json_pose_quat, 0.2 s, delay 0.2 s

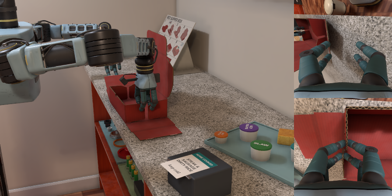R 484 -118 931, 0 0 -100, -7 100 0, 0, tips 19 2 127, 19 15 129, -19 7 126, -19 -7 126. L 450 318 961, 4 -64 -76, -6 76 -65, 60, tips 18 38 131, 19 -38 131, -19 -38 131, -19 38 131. Base. Camera 179 -1279 1389, 24 91 -33, 96 -27 -3
{"right": {"position": [0.484, -0.118, 0.931], "rotation": [0.002, -0.036, 0.999, 0.001], "gripper": 0.000, "thumb": [0.019, 0.002, 0.127], "index": [0.019, 0.015, 0.129], "middle": [-0.019, 0.007, 0.126], "ring": [-0.019, -0.007, 0.126]}, "left": {"position": [0.450, 0.318, 0.961], "rotation": [0.008, -0.033, 0.939, -0.344], "gripper": 0.060, "thumb": [0.018, 0.038, 0.131], "index": [0.019, -0.038, 0.131], "middle": [-0.019, -0.038, 0.131], "ring": [-0.019, 0.038, 0.131]}, "base": [0.000, 0.000, 0.000]}

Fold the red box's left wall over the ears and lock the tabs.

{"right": {"rotation": [0.001, -0.035, 0.999, 0.001], "thumb": [0.019, 0.018, 0.115], "index": [0.019, -0.003, 0.121], "middle": [-0.019, -0.006, 0.119], "ring": [-0.019, 0.006, 0.119]}, "left": {"position": [0.451, 0.312, 0.937], "rotation": [0.010, -0.031, 0.940, -0.340], "gripper": 0.061, "middle": [-0.019, -0.039, 0.131], "ring": [-0.019, 0.039, 0.131]}}
